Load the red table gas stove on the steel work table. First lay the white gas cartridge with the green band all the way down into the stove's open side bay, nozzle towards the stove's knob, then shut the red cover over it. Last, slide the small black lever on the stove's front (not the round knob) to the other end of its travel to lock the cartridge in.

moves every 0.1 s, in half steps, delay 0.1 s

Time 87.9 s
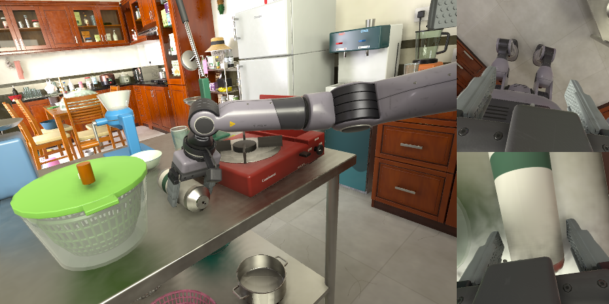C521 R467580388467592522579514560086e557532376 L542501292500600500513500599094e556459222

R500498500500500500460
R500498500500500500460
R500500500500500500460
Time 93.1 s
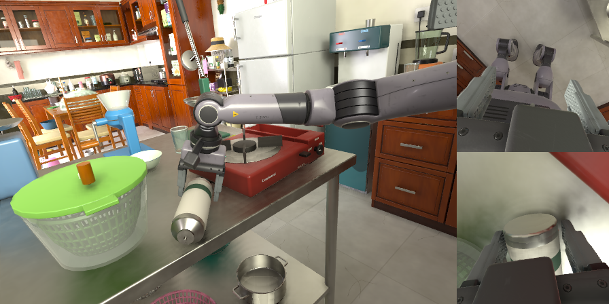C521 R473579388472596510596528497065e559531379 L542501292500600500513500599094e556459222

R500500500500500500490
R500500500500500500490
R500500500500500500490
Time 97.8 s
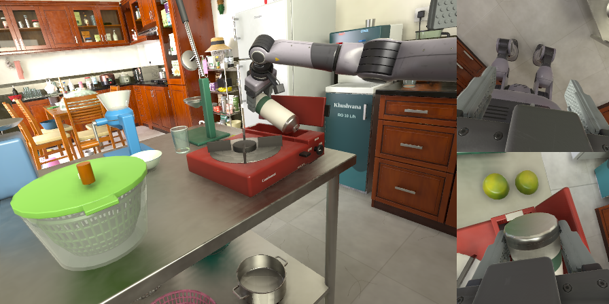C521 R521545475496578562579465550065e585515406 L542501292500600500513500599094e556459222

R501546498
R502534497
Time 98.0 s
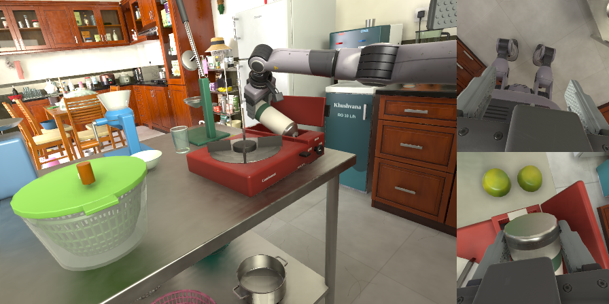C521 R520552475496579562579465550065e584517405 L542501292500600500513500599094e556459222

R503524495
R503518495
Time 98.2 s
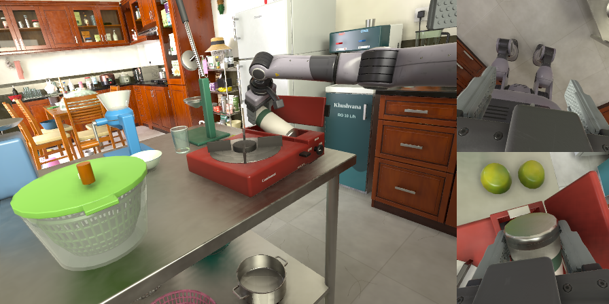C521 R520556475496579562579465550065e585519406 L542501292500600500513500599094e556459222

R504514497
R502508497
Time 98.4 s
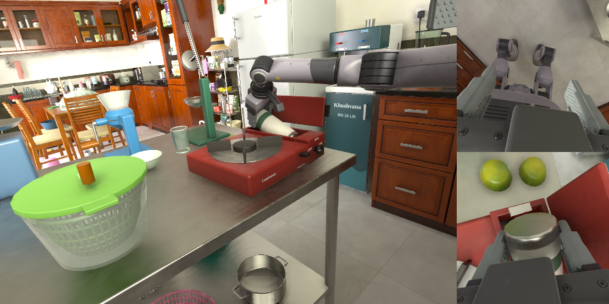C521 R521558475496579562579465550065e586520406 L542501292500600500513500599094e556459222

R500502496
R500500496498500499510
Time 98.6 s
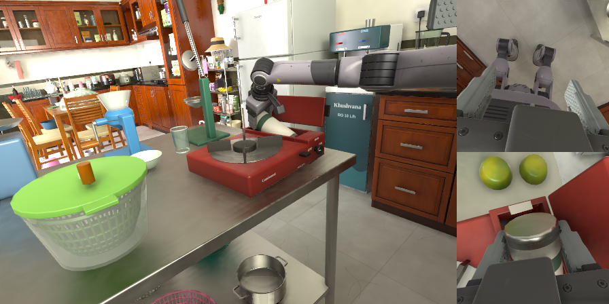C521 R521559475496579562579465550065e586520406 L542501292500600500513500599094e556459222

R499500497498500499506
hold
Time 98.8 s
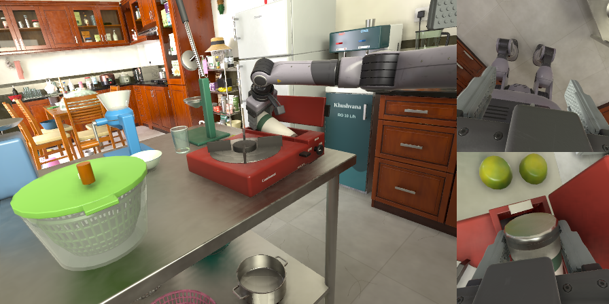C521 R521559474496579562579465550065e586520406 L542501292500600500513500599094e556459222

hold
hold
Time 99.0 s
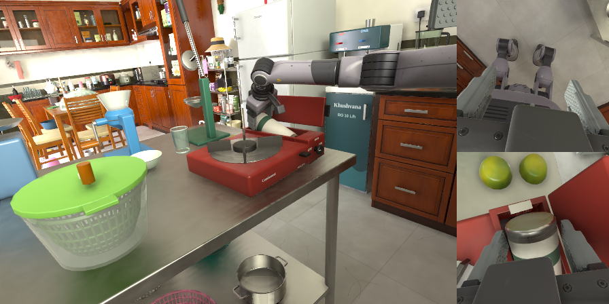C521 R521559474496579561579465550075e586520406 L542501291500600500513500599094e556459222

hold
hold
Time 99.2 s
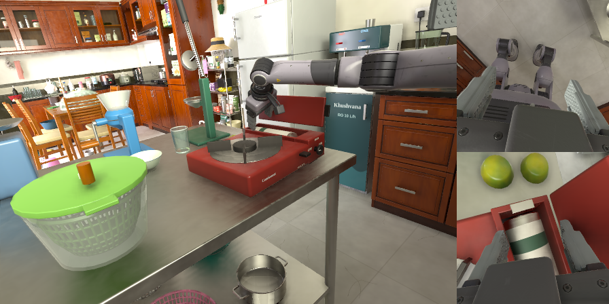C521 R521559474496579561579465550071e586520406 L542501291500600500513500599094e556459222

hold
hold
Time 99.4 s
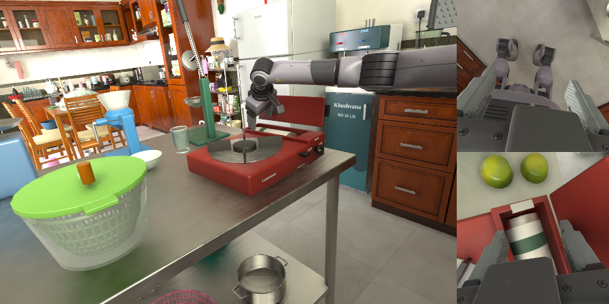C521 R521559474496579561579465550071e586520406 L542501291500600500513500599094e556459222

R505490496498498499494
R511476488497496498478
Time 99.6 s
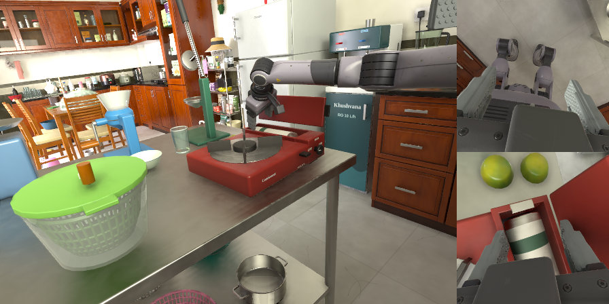C521 R521559474496579561579465550071e586520406 L542501291500600500513500599094e556459222

R518452476492492498500
R527434465488490498486
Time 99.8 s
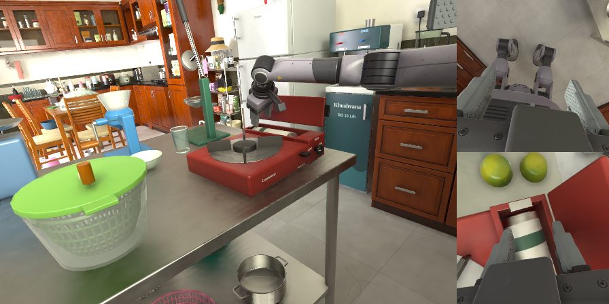C521 R522557473496580560578465552049e588519407 L542501292500600500513500599094e556459222

R534424460483488497500
R543426460483488497495
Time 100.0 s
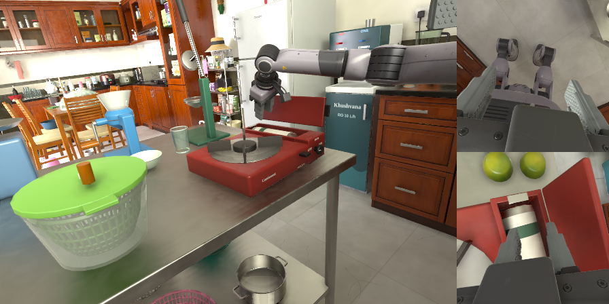C521 R524550469494582557576467556035e592517409 L542501292500600500513500599094e556459222

R556440462482492499500
R570456466479498500500
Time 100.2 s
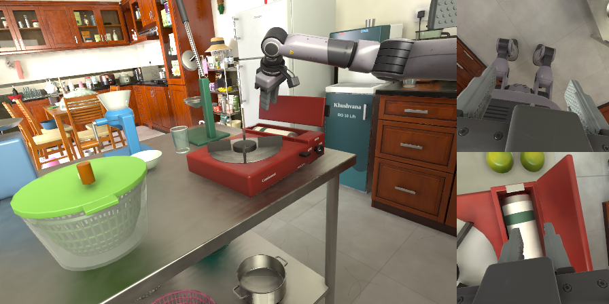C521 R529542465493585552573469561030e597515411 L542501291500600500513500599094e556459222

R581470470479500500500
R587480471481502501500
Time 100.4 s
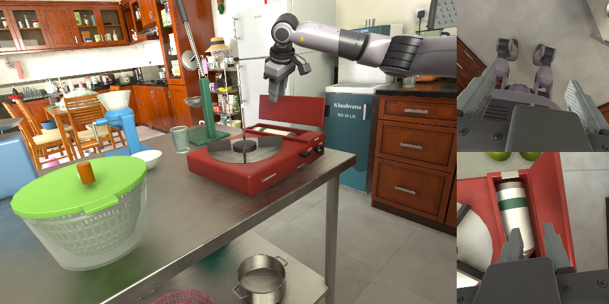C521 R536537462492589546572473564030e604514413 L542501292500600500513500599094e556459222

R586492470487502499500
R576502472491502500500
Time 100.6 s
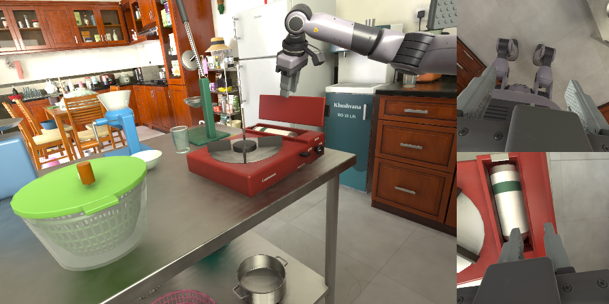C521 R545534459492591540572478565030e612513414 L542501292500600500513500599094e556459222

R556504479
R536504486
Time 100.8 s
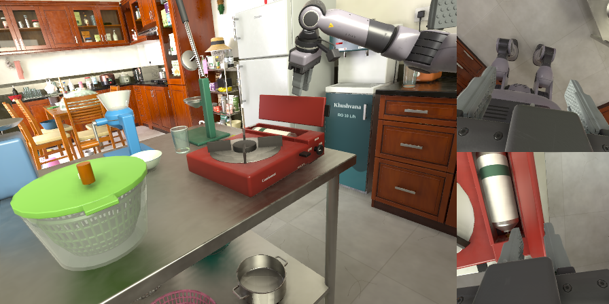C521 R554534456492592538573479566030e620513415 L542501292500600500513500599094e556459222

R516504493
hold
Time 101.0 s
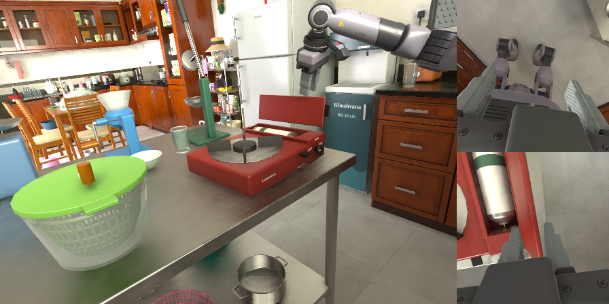C521 R558535454492592537573480565030e625513415 L542501292500600500513500599094e556459222

hold
R500500500
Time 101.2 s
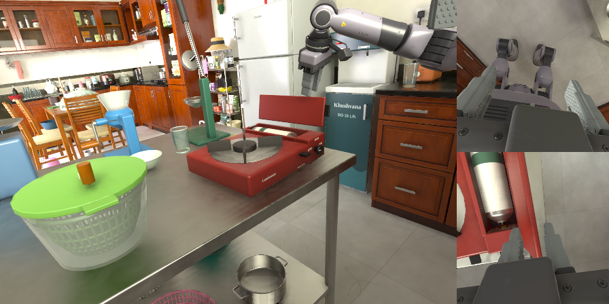C521 R558535454492593537573480565030e626513415 L542501292500600500513500599094e556459222

hold
hold
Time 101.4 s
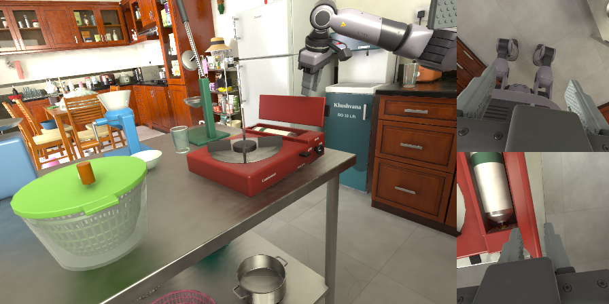C521 R558535454493593537573480565030e626513415 L542501292500600500513500599094e556459222

hold
R501500503
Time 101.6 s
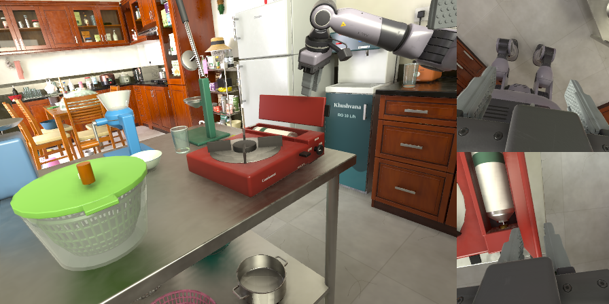C521 R558535454493593537573480565030e626513415 L542501292500600500513500599094e556459222

hold
hold
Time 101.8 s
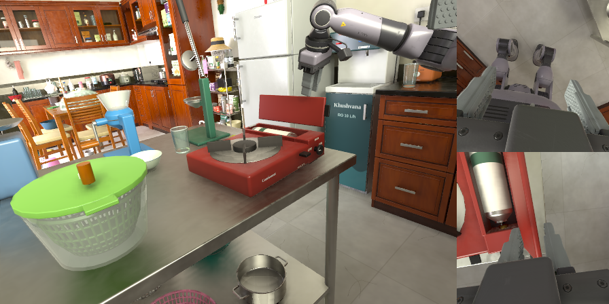C521 R558535454493593537573480565030e626513415 L542501292500600500513500599094e556459222

hold
hold
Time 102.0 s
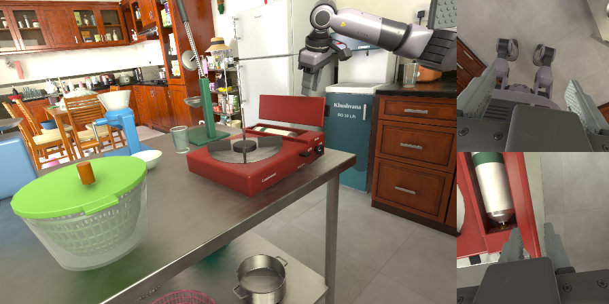C521 R558535454492593537573480565030e626513415 L542501292500600500513500599094e556459222

hold
R499512506
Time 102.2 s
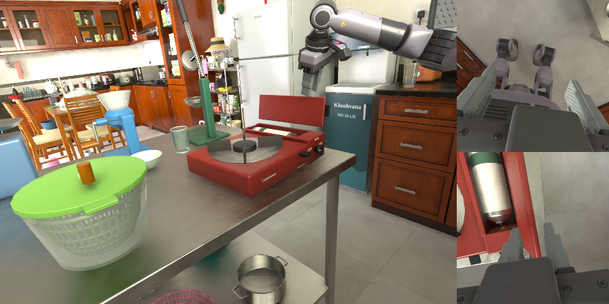C521 R558535454492593537573480565030e626513415 L542501292500600500513500599094e556459222

R497522510
R493530512505500496500
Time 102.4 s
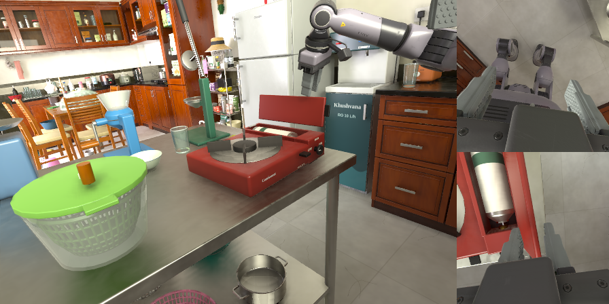C521 R558536455492593537573480565030e626513415 L542501291500600500513500599094e556459222

R488528509508500491500
R480518495513500485500
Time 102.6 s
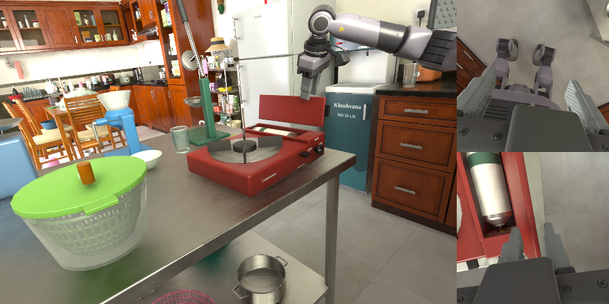C521 R558539456494592538573478565030e625513415 L542501292500600500513500599094e556459222

R472508480518502480500
R467506470521500480500
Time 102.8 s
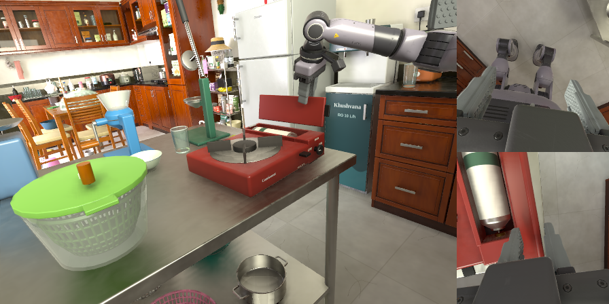C521 R556541456498591542571472564030e622514415 L542501292500600500513500599094e556459222

R463514468521500480500
R466522471519500479500
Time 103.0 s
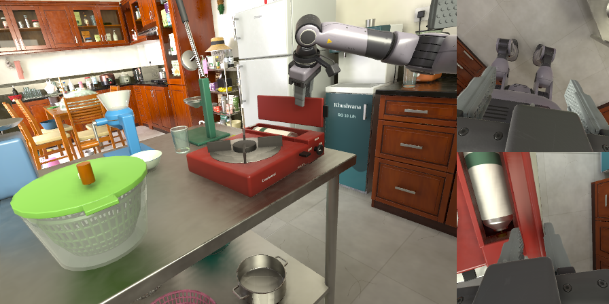C521 R552542453505587548569462561030e617515415 L542501291500600500513500599094e556459222

R467528472519500479500
R470534476519500479500
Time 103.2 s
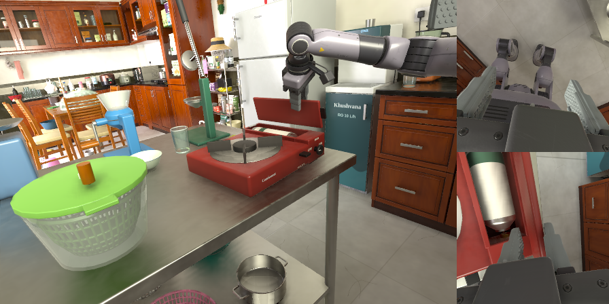C521 R549544450512583555566452558030e612516414 L542501292500600500513500599094e556459222

R473538478519500479500
R481540485518502480500
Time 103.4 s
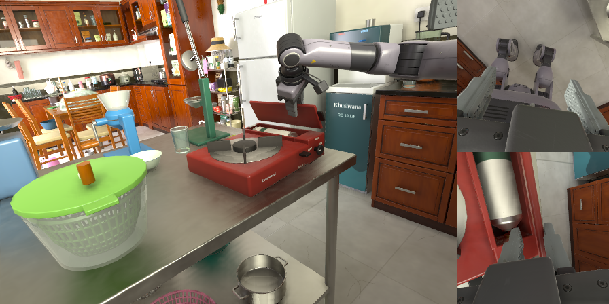C521 R545548447518578560562444555030e606517414 L542501292500600500513500599094e556459222

R485540487518502480500
R487534490514500483500e465510489
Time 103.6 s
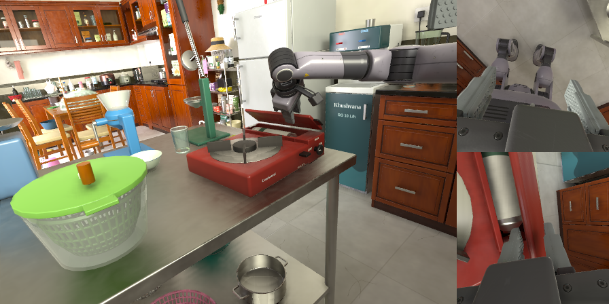C521 R543552445524572565558436550030e601519412 L542501292500600500513500599094e556459222

R487528490511500488500e473496491
R486516488507500492500e473494491
